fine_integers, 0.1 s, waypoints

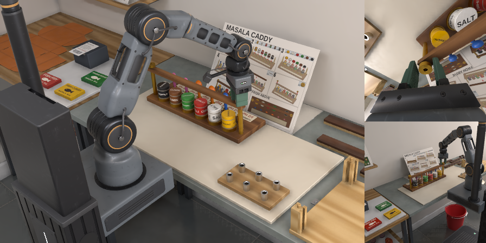R 498 -107 169, 1 0 -100, 50 86 0, 34. Base. Camera -656 -1101 1096, 56 62 -55, 70 -71 -9
49811,-10737,16900,8161,30259,19,3416,0,0,0

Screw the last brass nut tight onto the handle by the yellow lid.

49802,-10735,16878,8243,30240,26,16,17,-2,1
